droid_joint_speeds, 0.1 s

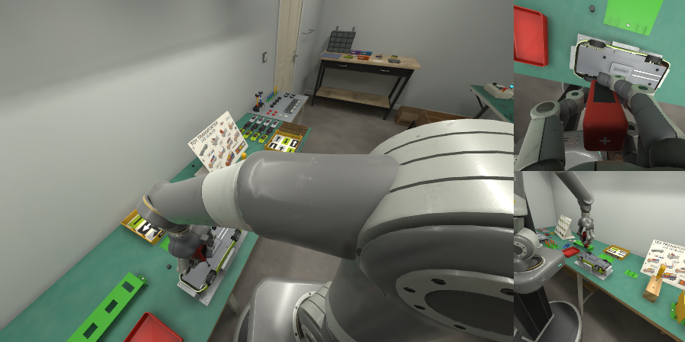R joints -36 2 32 124 -18 63 64, 208 364 236, 0 0 -100, 98 -21 0, 35, tips 0 -26 175, 30 5 177, 0 33 177, -30 5 177. Torso joints 741. Base. Camera 21 162 813, 70 5 -71, 8 -100 0

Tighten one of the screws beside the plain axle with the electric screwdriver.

[0.00, 0.01, 0.00, 0.01, 0.00, -0.02, 0.02, 0.86, 0.000, 0.000, 0.000, 0.000, 0.000, 0.000, 0.000, 0.000, 0.000, 0.000, 0.000, 0.000, 0.000, 0.000, 0.000, 0.00]
